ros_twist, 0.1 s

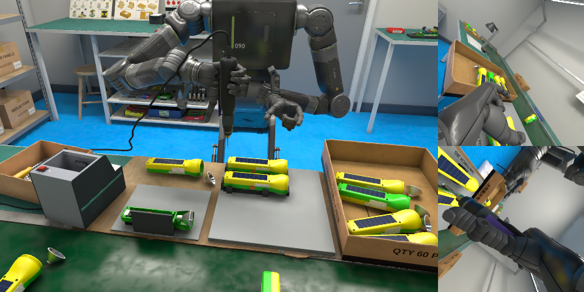R 505 -15 1041, 83 55 -4, -55 83 -9, 13, tips 123 6 25, 20 37 83, 5 31 82, -13 38 82, -27 34 82. L 371 105 916, 95 -30 -5, -30 -95 0, 55, tips 15 1 124, 15 -94 126, 7 -43 74, -10 -40 66, -21 -39 59. Camera 1252 2 1322, -86 -9 -50, -10 99 1

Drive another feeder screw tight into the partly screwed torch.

right_twist: {linear: {x: -0.034, y: 0.256, z: -0.052}, angular: {x: 0.04, y: -0.05, z: 0.27}}
right_gripper: {position: 0.012}
right_thumb: {thumb_x: 0.000, thumb_y: 0.000, thumb_z: 0.000}
right_index: {index_x: 0.000, index_y: 0.000, index_z: 0.000}
right_middle: {middle_x: 0.000, middle_y: 0.000, middle_z: 0.000}
right_ring: {ring_x: 0.000, ring_y: 0.000, ring_z: 0.000}
right_little: {little_x: 0.000, little_y: 0.000, little_z: 0.000}
left_twist: {linear: {x: 0.003, y: 0.005, z: -0.002}, angular: {x: 0.00, y: 0.00, z: 0.00}}
left_gripper: {position: 0.055}
left_thumb: {thumb_x: 0.000, thumb_y: 0.000, thumb_z: 0.000}
left_index: {index_x: 0.000, index_y: 0.000, index_z: 0.000}
left_middle: {middle_x: 0.000, middle_y: 0.000, middle_z: 0.000}
left_ring: {ring_x: 0.000, ring_y: 0.000, ring_z: 0.000}
left_little: {little_x: 0.000, little_y: 0.000, little_z: 0.000}
